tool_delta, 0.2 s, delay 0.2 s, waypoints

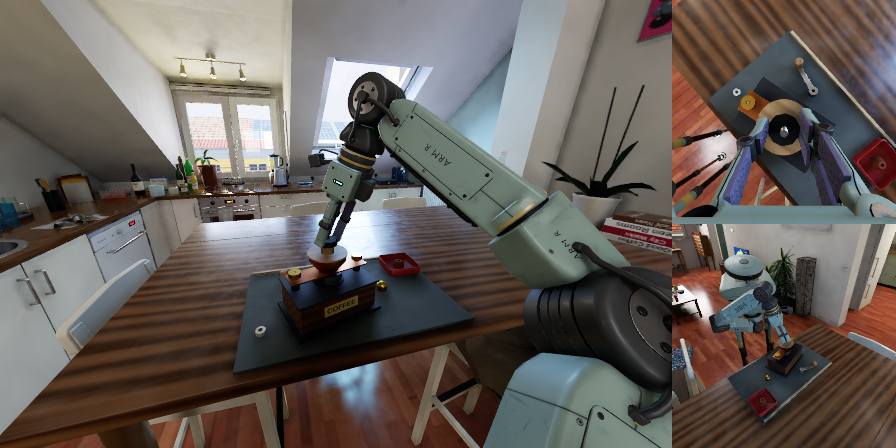R -17 166 423, -33 93 17, 45 -1 89, 38. Base. Head 13 19. Camera 352, 0 32 95, 100 0 0

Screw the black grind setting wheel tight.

R501500500463500596499 B500500500
